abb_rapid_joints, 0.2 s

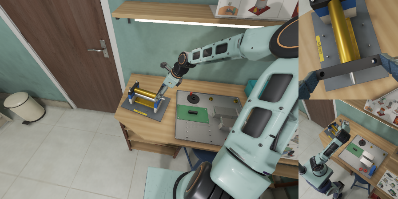R joints 33 45 51 106 -20 34 -52, 539 153 165, 11 39 -91, 96 -28 0, 123. Torso joints 405. Base. Camera -4 146 737, 63 9 -77, 14 -99 0
MoveAbsJ [32.6,45.0,50.9,106.0,-20.5,33.7,-51.9], vmax, fine, tool0;
g_MoveTo 122.8;
Set_torso [405.3];
Set_base [0.0,0.0,0.0];

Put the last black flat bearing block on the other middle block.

MoveAbsJ [33.1,45.4,51.1,106.6,-20.6,32.6,-52.3], vmax, fine, tool0;
g_MoveTo 113.0;
Set_base [-0.1,0.1,0.0];
